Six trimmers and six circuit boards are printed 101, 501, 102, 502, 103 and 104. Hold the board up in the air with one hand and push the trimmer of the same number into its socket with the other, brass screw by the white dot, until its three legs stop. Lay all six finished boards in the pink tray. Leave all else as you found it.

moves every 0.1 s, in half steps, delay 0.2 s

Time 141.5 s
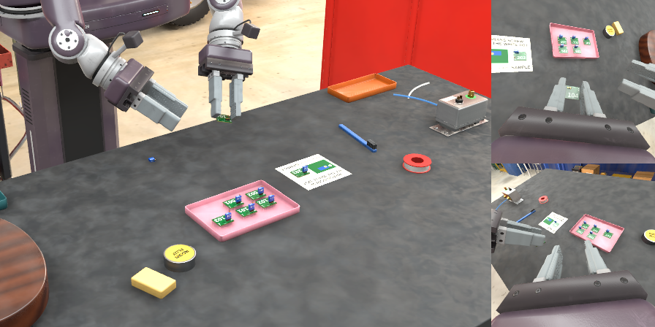C529 R478651569583554490488500401044e411564612 L498651583495571429409468475029e479570677

R576516589500474498500 L511498522479506521500
R572508564502482498500 L497510508491502509500
R549502537
R526496514500496500500 L496502501
R512494504
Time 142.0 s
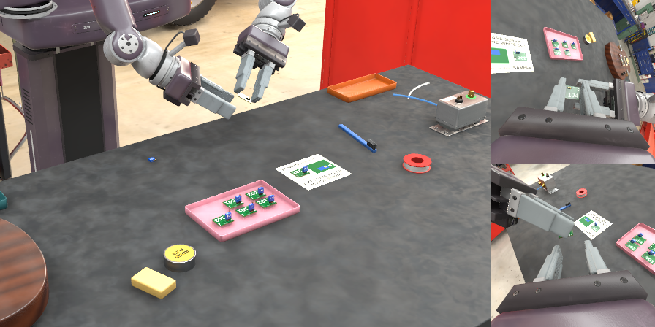C529 R499655592583554510511501401044e423568617 L504648590474555420417446489029e485576680

hold
hold
hold
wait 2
R496500499 L496498501
hold
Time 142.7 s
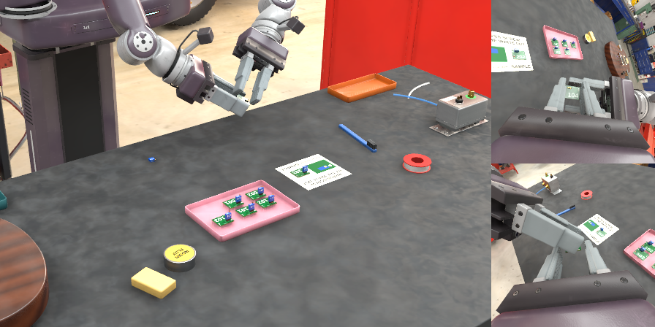C529 R501655593583554511512501401044e424568617 L504649590474555420417446489029e485576680

hold
hold
R498498502500500500460
R498498502500500500460
R498498502500500500460
R498498502500500500490
